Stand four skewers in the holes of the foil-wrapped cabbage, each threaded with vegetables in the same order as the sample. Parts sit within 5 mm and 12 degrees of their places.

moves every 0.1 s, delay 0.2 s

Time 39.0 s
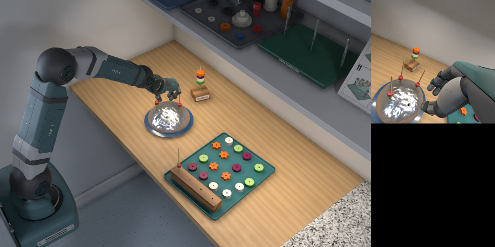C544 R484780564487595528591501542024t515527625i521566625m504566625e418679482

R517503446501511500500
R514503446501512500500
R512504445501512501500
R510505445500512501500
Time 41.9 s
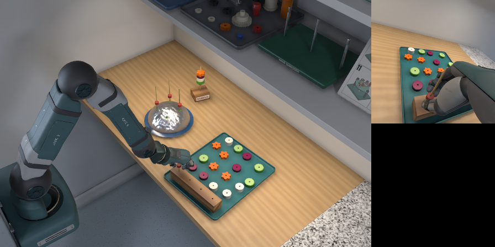C544 R494811514497594533600501505014t515532625i521561625m504562625e432683475

Rt500505500i500495500m500495500
Rt500503499i500498499m501500500
Rt501507497i499496498m500499499
Rt501511496i499494498m500498499
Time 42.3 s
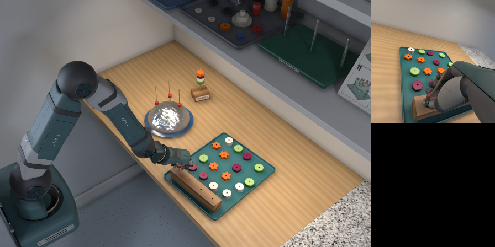C544 R494811514497594534600501505009t515534625i521558626m504560626e432683475

Rt501511496m500497498
Ri500493498
Rm500496498
hold
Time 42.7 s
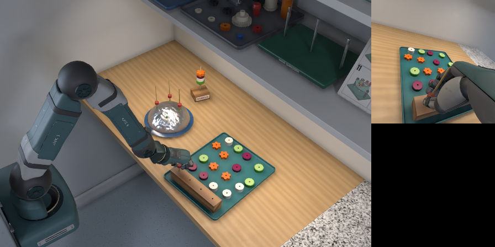C544 R494811514497594533600501505008t515536624i521558626m504560625e432683475

hold
R500491500
R500481500
R499470501
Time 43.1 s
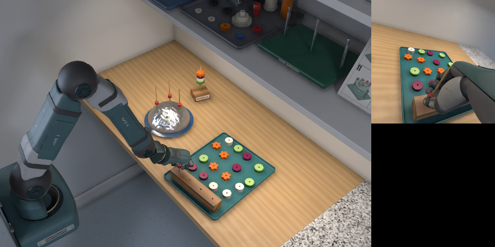C544 R494810515497594533600501505007t515537624i522557626m503560625e431683474

R499463505500499500500
R497468516499496500500
R494478528499492500500
R492486543499489500500
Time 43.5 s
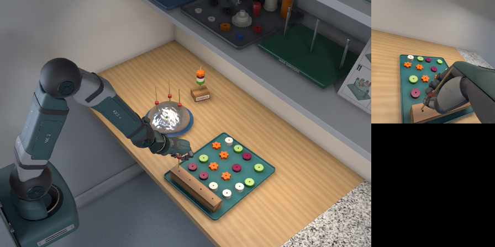C544 R493797517497594533600501507007t516537624i522557626m503560625e421677470

R490488553499487500500
R489489557498486500500
R488489558498487500500
R488490558499487500500
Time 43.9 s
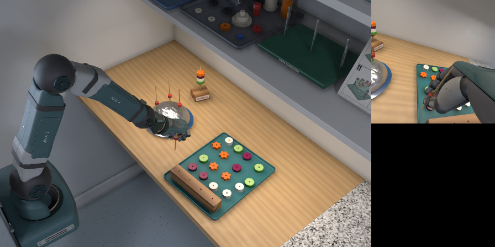C544 R490791537491595529597501525007t516537624i522557626m503560625e419677475

R487491559499488499500t500508498
R487494559499488499500
R487496558499489499500
R488498553500491499500
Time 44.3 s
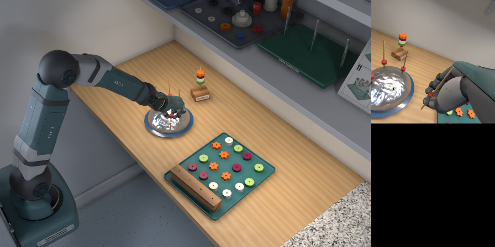C544 R485788560487596525591502542007t515537624i522557625m503560625e420681484

R490500545500493499500
R493505530500495500500
R496509515
R498508505
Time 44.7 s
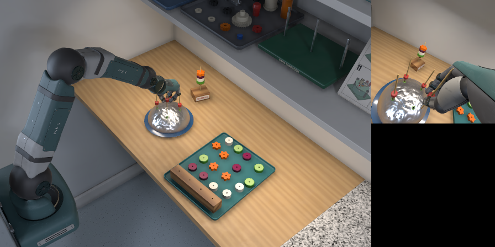C544 R482788579485596522586502552007t515537624i522557625m503560625e422686493

hold
hold
hold
R499507500502499498500
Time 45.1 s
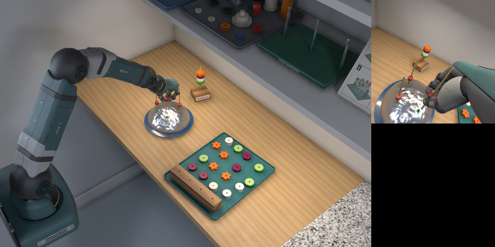C544 R481790580484596523585502552007t515537624i522557625m503560625e423687494

R499514500503498496500
R499516500502498497500
R500514500
R500512500
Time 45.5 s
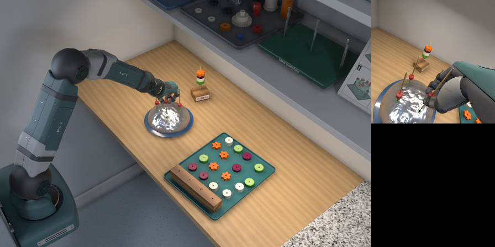C544 R481795580488596525584497554007t515537624i522557625m503560625e424689496

R500514500
R500518500
R500522500
R500519500
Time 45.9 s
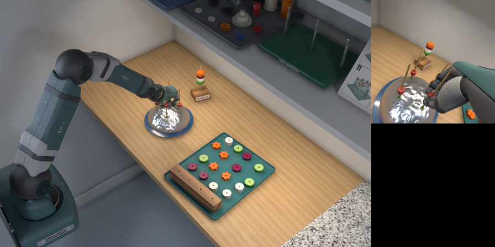C544 R481801580488596525584497554007t515537624i522557625m503560625e426691498

R500512500
R500505499
hold
hold
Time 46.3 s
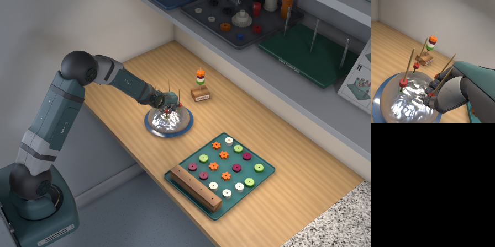C544 R481806580488596525584497554007t515537624i522557625m503560625e428694501

Rt499508497i499493497
R500501500t499506498i499495498
Rt500502500i500499500m500499500
Rt501499500i500502500m500501500
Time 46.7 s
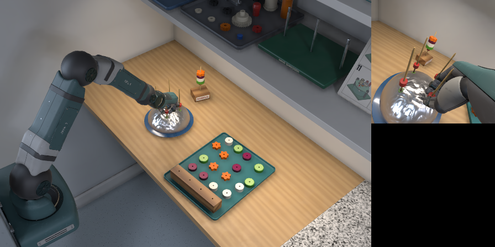C544 R481806580488596525584497554007t515536624i521556625m503560625e428694501

Rt501497500i500504500m500504500
Rt500495500i500505500m500505500
Rt500492500i500509500m500508500
Rt500494500i500506500m501503500
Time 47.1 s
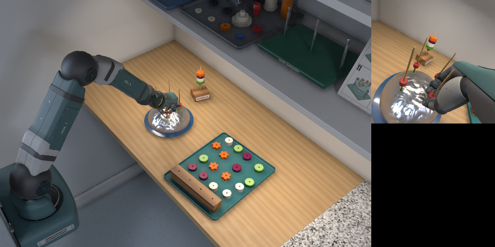C544 R481807580488596525584497554014t516533624i522560625m503564625e428694501

Rt500497500
hold
hold
R500492500
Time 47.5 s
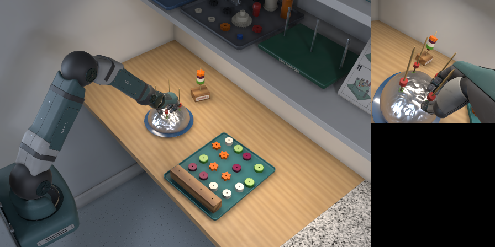C544 R481807580488596525584497554024t515527624i522566625m504567625e428694501

R500483500
R500469500
R501458499
R502456497
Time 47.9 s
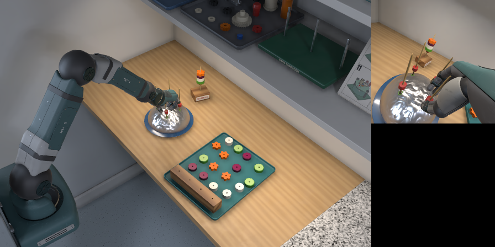C544 R481800580488596525584497554024t515527624i522566625m504567625e425691498

R505463494500501500500t500494500i499506500m500506501
R510480488499502499500t500492500i499508500m500507501
R516496482498502499500i500506500
R522513475496501497500
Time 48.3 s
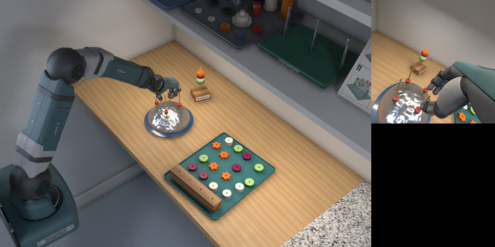C544 R483785577489596525585496553033t515523624i521571625m504571625e421685491

R526524470494499496500t500499500
R528530467493498495500
R529530466493498495500
R529530465493499496500
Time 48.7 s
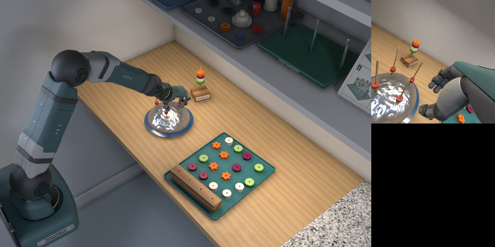C544 R493794566493598518585496553039t515520624i521574625m504574626e427687490

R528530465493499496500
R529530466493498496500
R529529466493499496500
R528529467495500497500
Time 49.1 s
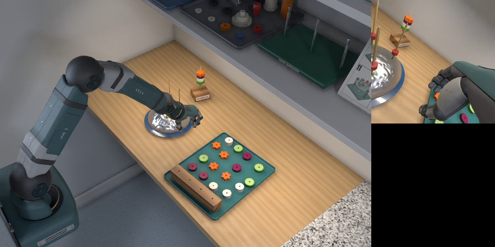C544 R505806551499600507583497556039t515520624i521574625m504574626e436692490

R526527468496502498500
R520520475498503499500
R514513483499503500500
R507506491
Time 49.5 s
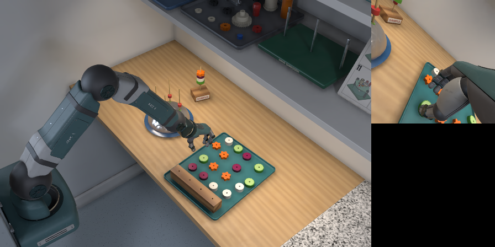C544 R515817539501600502584498554039t515520624i521574625m504574626e444698488

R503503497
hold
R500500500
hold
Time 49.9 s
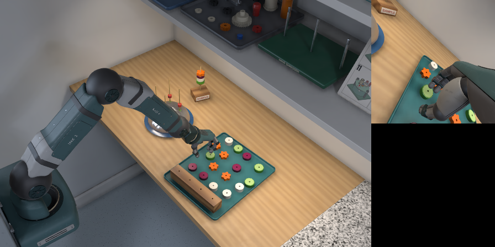C544 R517819537501600501585498553039t515520624i521574625m504574626e446699488

hold
R504503502
R508506505
R510508507
R510508508
R509507507
